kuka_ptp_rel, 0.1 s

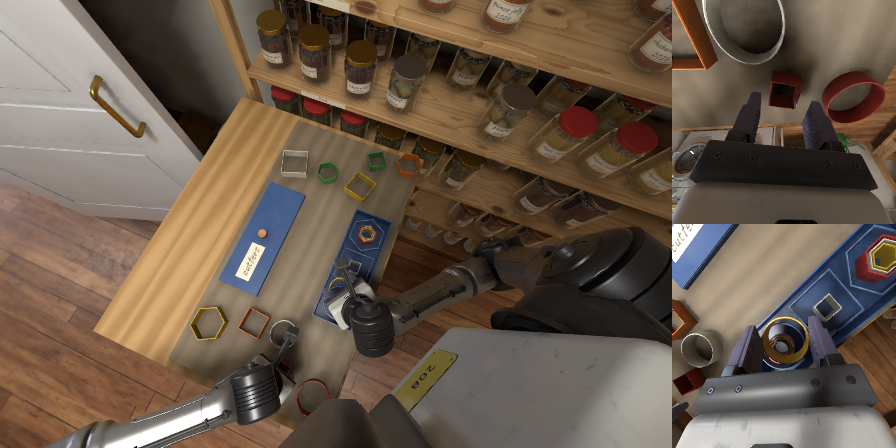R joints -1 27 -68 132 -26 -99 73, 242 -88 107, 57 -9 -82, -15 -99 0, 56. L joints 62 35 -127 133 35 -74 35, 202 145 75, 0 0 -100, -98 -18 0, 53. Torso joints 535. Base. Camera 198 -35 795, 23 -21 -95, -67 -74 0

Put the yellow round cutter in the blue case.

R: PTP_REL {A1 0.01, A2 -0.30, A3 -1.00, A4 -0.14, A5 -0.21, A6 0.22, A7 -0.36}
R: GRIP(43.0)
L: PTP_REL {A1 -0.12, A2 0.06, A3 -0.11, A4 -0.09, A5 -0.19, A6 0.08, A7 -0.01}
